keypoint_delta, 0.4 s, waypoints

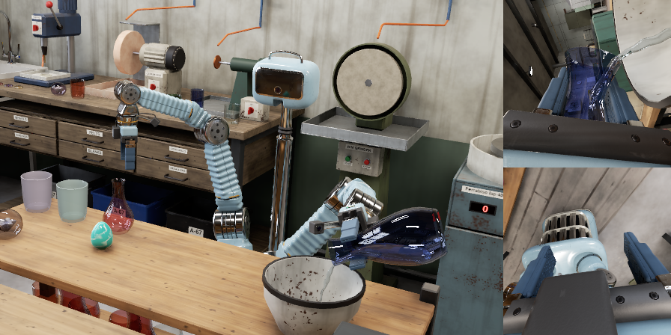R -363 595 1918, 0 100 0, -32 0 95, 94. L 215 470 1044, -23 0 -97, 38 92 -9, 45. Camera 1530, 2 30 96, 100 -6 0

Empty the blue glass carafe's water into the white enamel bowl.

R500500500499500500499500500 L488496503506486500495515502
